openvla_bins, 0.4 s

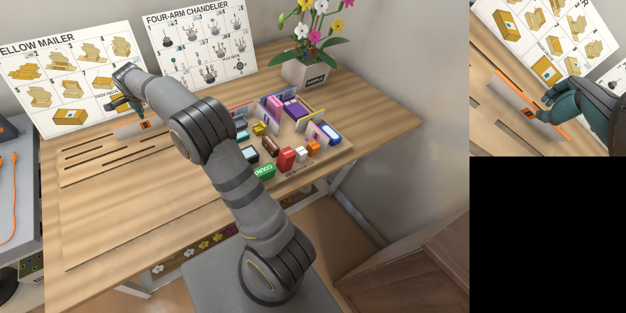R -314 -144 752, 0 60 80, -47 -71 53, 18, tips 13 24 104, 18 55 106, 4 55 105. Base. Camera 613, 0 -60 -80

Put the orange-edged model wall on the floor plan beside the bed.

128 135 135 128 128 128 55 128 129 128 128 126 128 128 127 128 128 128 128
